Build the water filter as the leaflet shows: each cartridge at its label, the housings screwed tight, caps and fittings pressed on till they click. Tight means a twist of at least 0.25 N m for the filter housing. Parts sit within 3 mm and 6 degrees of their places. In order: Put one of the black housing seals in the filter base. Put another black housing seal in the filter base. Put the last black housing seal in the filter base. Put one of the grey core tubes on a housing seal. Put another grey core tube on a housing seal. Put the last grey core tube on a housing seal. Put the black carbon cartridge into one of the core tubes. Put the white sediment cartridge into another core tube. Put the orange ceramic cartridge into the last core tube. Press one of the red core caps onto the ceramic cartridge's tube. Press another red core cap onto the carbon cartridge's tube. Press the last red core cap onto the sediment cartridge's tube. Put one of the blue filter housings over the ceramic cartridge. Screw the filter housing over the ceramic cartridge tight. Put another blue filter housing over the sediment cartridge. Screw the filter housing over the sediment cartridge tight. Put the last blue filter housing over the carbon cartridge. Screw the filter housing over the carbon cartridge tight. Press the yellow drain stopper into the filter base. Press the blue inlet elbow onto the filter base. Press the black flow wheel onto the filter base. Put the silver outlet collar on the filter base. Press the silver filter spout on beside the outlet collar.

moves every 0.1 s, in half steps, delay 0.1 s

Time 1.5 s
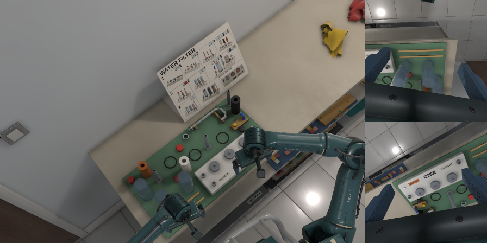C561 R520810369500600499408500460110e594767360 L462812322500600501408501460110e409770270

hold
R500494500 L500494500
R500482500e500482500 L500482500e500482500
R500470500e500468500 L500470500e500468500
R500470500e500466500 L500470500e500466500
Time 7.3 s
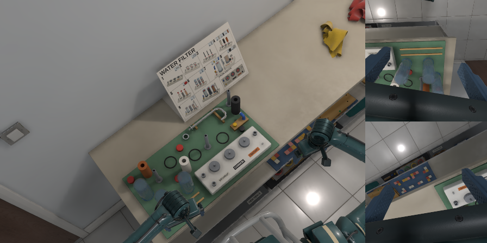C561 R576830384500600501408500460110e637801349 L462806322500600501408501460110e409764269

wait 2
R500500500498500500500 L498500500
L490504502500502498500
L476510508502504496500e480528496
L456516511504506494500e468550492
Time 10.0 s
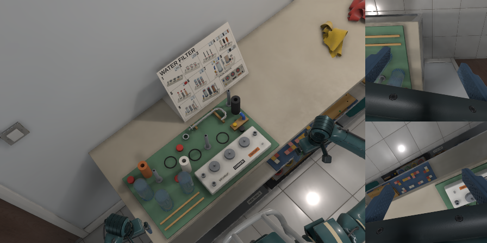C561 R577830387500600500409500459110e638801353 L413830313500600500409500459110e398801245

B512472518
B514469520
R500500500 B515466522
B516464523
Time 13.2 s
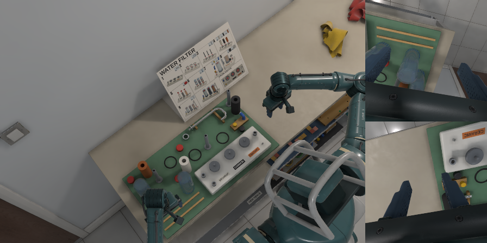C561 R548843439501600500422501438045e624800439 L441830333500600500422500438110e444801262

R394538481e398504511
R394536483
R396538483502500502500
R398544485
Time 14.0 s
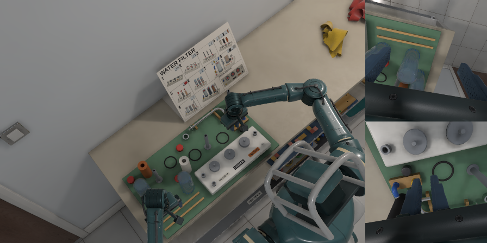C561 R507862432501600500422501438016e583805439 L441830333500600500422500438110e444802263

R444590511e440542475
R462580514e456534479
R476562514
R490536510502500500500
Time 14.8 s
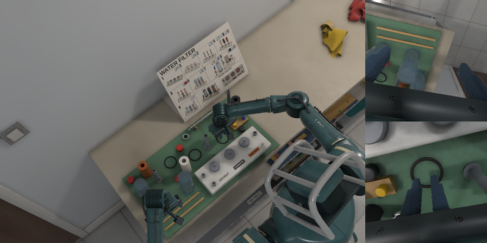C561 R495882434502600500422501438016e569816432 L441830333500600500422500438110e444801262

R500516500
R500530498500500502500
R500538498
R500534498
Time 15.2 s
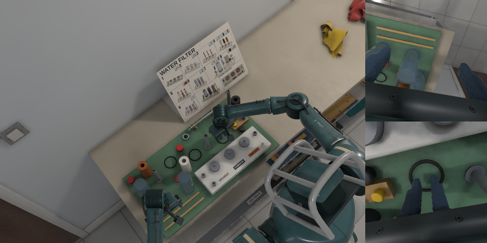C561 R495886434501600500422501438016e569817432 L441830333500600500422500438110e444801262

R500522500
hold
hold
hold
R500504500500500500515
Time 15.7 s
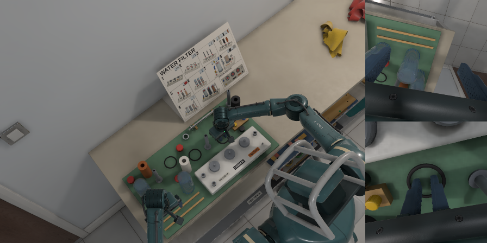C561 R495889434501600500422501438016e569820432 L441830333500600500422500438110e444801262

hold
hold
hold
hold
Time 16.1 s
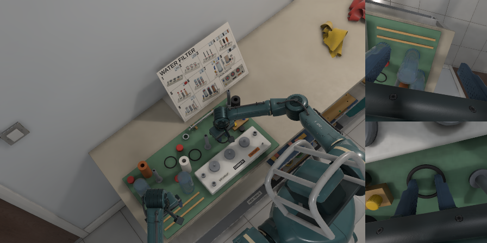C561 R496889434501600500422501438028e569820432 L441830333500600500422500438110e444801262

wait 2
R498502500
R498492498
R500474498
R508450496
R522430490e526460518
R542430483e548456527
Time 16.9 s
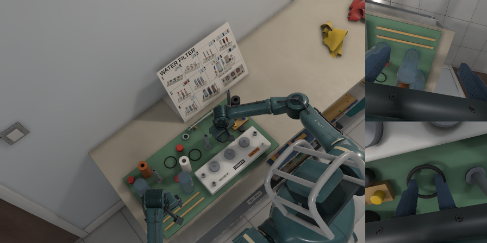C561 R496884433501600500422501437028e570817433 L441830333500600500422500438110e444801262

R562446471 Le500502502
R578466465
R582476463
R574490467
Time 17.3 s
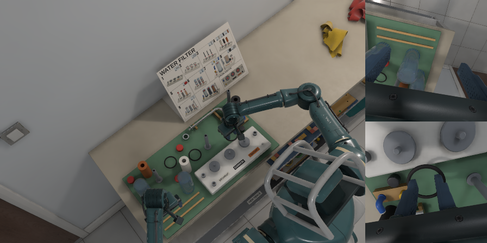C561 R507872428500600501422501437028e582810438 L441830333500600500422500438110e444801262

R552498477
R530502486
R514504494
R504502498
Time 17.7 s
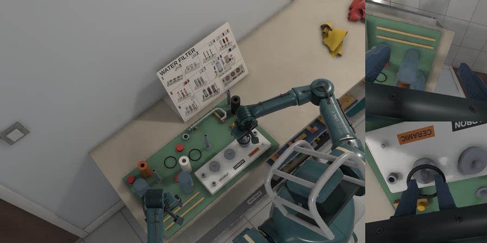C561 R519871423500600501422500438028e592809441 L441830333500600500422500438110e444801262

hold
hold
R500512498
R502524496498500498500
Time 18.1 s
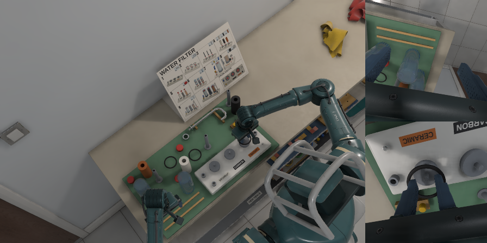C561 R520871423500600500422501438028e592809441 L441830333500600500422500438110e444801262

R502532498
R500528500
R500518500
hold
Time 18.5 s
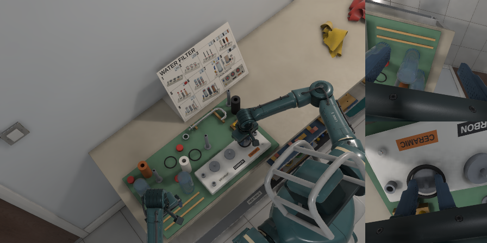C561 R520877423501600499422501438028e592812440 L441830333500600500422500438110e444801262

hold
hold
R500500500500500500490
R500500500500500500490
R500500500500500500490
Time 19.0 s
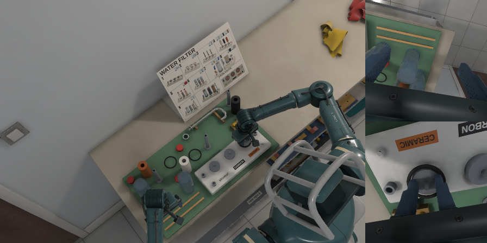C561 R520877423501600500422501438023e592813440 L441830333500600500422500438110e444801262

hold
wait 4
R498492502500500502537
R496484502
R498486502
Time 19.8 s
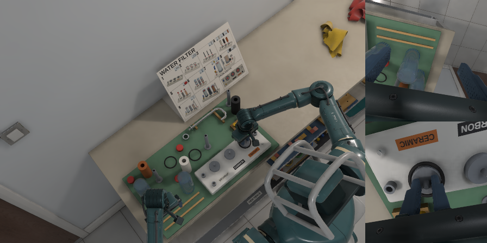C561 R520876423500600500422500438022e592813440 L441830333500600500422500438110e444801262

hold
R500500500
R500502500
R500510500
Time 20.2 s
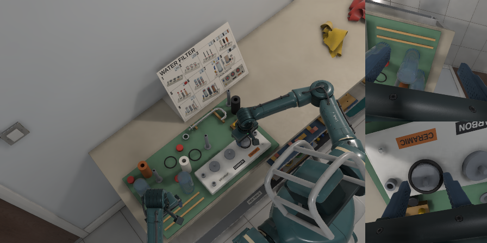C561 R519875423500600500422500438054e592812441 L441830333500600500422500438110e444801262

R500518500
R500522500
R500520500
R500514500
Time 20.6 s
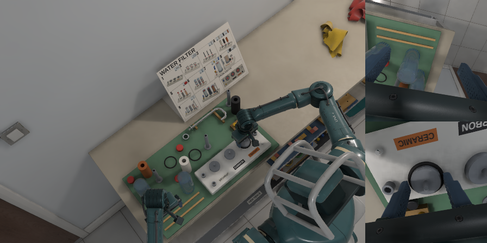C561 R519879423501600500422500438054e592813440 L441830333500600500422500438110e444801262

hold
hold
hold
R500476500
R496450500
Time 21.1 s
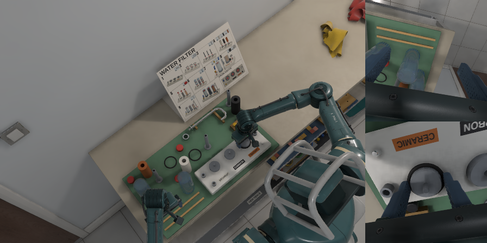C561 R519880423500600499422500438054e592814440 L441830333500600500422500438110e444801262

R480426496502492500500
R464422494502482502500
R446438491504472504500
R434462491504466504500
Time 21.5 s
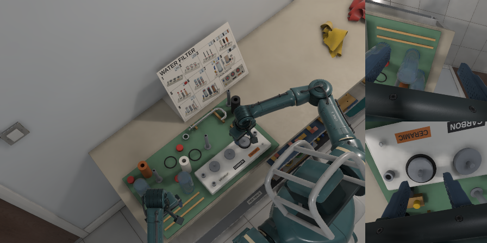C561 R516867423500600500426500433054e589809440 L441830333500600500422500438110e444801262

R416474487504464504500e426484477
R402476485502464506500e414484469
R394476483504464506500e412482461
R394474485504464506500
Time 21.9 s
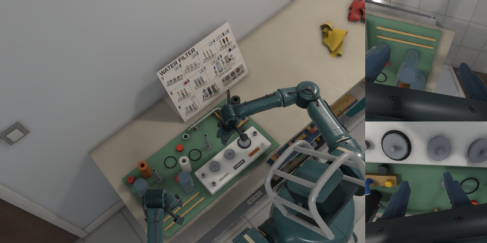C561 R499860420496600502445499417054e574805436 L441830333500600500422500438110e444801262

R392474485504462506500
R394476485504462506500
R406488485504464506500
R422504489504464508500
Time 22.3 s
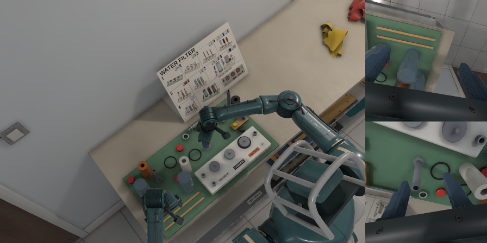C561 R477855417492600502469499405054e556803424 L441830333500600500422500438110e444801262

R440540493502464508500
R456576495502464508500
R476600498502466506500
R490604500502468506500e500552496
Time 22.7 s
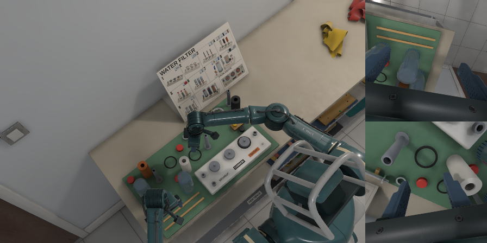C561 R464862414487599500494499400054e546808415 L441830333500600500422500438110e444801262

R498588500500474506500e508542502
R500564500500482504500
R500536502
hold
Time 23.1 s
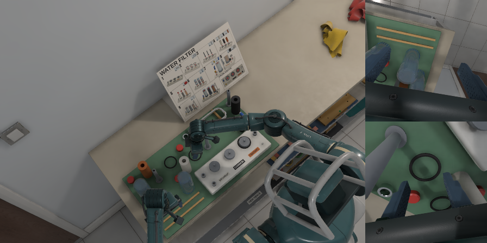C561 R463880414484599497513500401054e546817414 L441830333500600500422500438110e444801262

hold
hold
R500500500500498500462
hold
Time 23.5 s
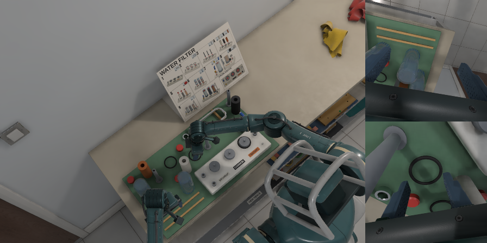C561 R462882414484599497514500401054e546818414 L441830333500600500422500438110e444801262

hold
hold
hold
hold
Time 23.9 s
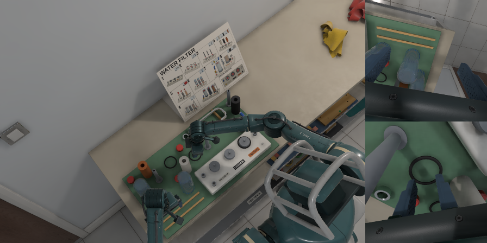C561 R462882414484599497515500401026e546818414 L441830333500600500422500438110e444801262

hold
hold
R500508500
R500522500
R500534500500500502500
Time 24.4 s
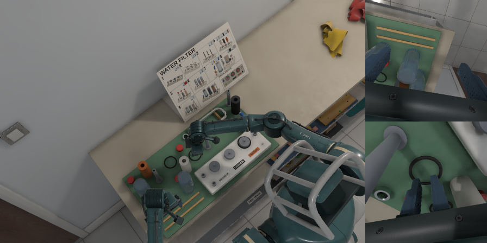C561 R462882414484599497515500401016e546818413 L441830333500600500422500438110e444801262

R502538500
R502530502
hold
hold
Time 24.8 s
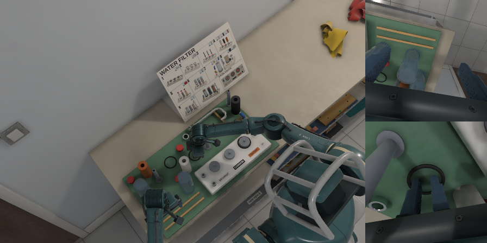C561 R463889414483599497515500401016e546822413 L441830333500600500422500438110e444801262

hold
R500504500500500500514
hold
hold
hold
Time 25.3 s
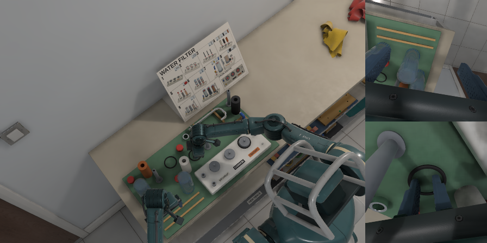C561 R463889414483598497515500401026e546822413 L441830333500600500422500438110e444801262

R500504496
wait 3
R500500496
R504480494500504498500
R510452494500510500500
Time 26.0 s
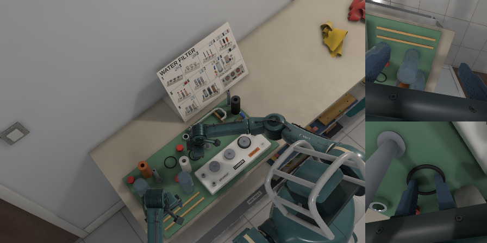C561 R463889414483598497515500401027e546822413 L441830333500600500422500438110e444801262

R524422494500522500500e530454540
R540408490500532500500e537446548
R556418489500536500500e545452551
R568440487498538500500e557462551
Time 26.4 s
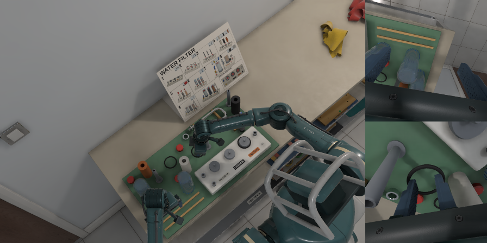C561 R469873412483598501498501400029e551814420 L441830333500600500422500438110e444801262

R578462489498538500500
R586478489498538498500
R594488489500538498500
R596494489500540498500
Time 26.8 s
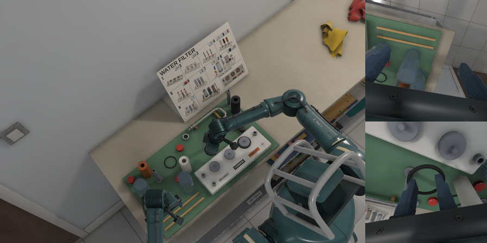C561 R485865410483598506471500404029e564808430 L441830333500600500422500438110e444801262

R588502493500540498500
R570510495498538500500
R540528500498530500500
R516542502500520498500e506516502
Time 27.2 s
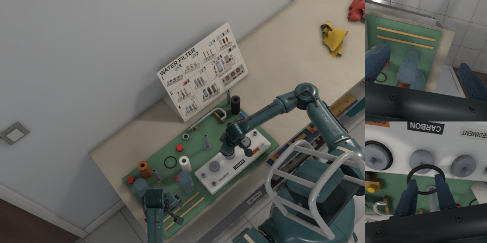C561 R501866409485598510446500416029e576808436 L441830333500600500422500438110e444801262

R502534502500510498500e494506498
Re500504500
hold
hold
